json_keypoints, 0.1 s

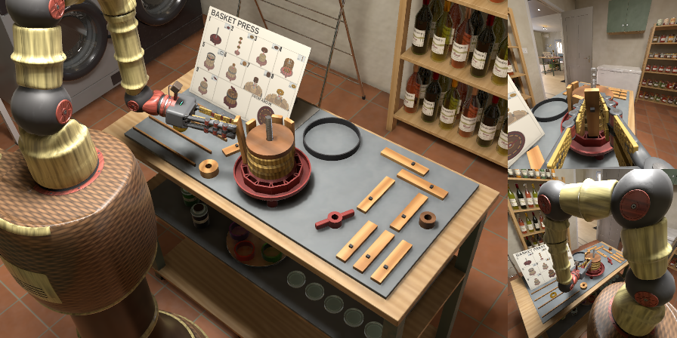R 426 -223 205, 19 -96 -18, -98 -21 7, 29. Base. Camera -622 -974 1315, 59 39 -71, 49 -87 -7
{"arm": {"points": [402.6, -106.9, 226.6, 449.4, -217.7, 203.5, 401.8, -227.8, 206.8]}, "base": [0.0, 0.0, 0.000]}

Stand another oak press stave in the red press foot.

{"arm": {"points": [401.6, -108.4, 222.5, 444.3, -220.0, 199.6, 405.3, -228.3, 202.3]}, "base": [0.1, 0.0, 0.000]}
